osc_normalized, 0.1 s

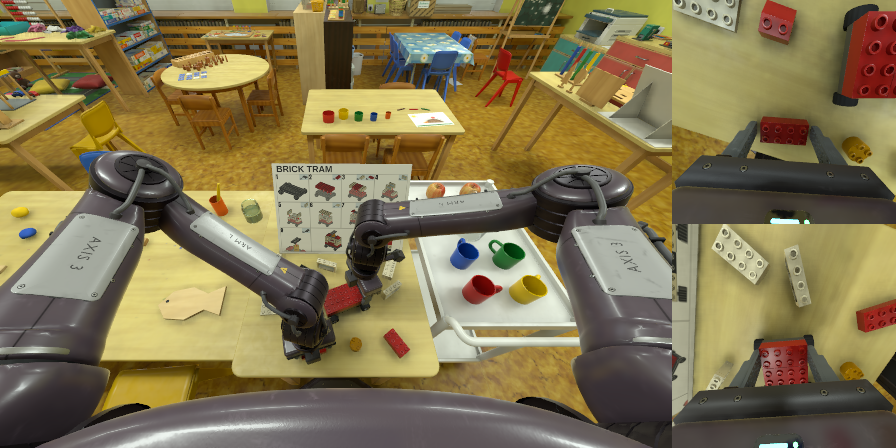R 399 -73 51, 0 1 -100, -93 -36 0, 62. L 257 57 18, 0 0 -100, 27 -96 0, 75. Base. Head -1 50. Camera 132 -1 668, 64 -1 -77, -1 -100 0

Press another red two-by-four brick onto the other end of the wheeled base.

[0.000, 0.000, 0.000, 0.000, 0.000, 0.000, 0.04, 0.000, 0.000, 0.000, 0.000, 0.000, 0.000, -0.37, 0.000, 0.000, 0.000, 0.000, 0.000]
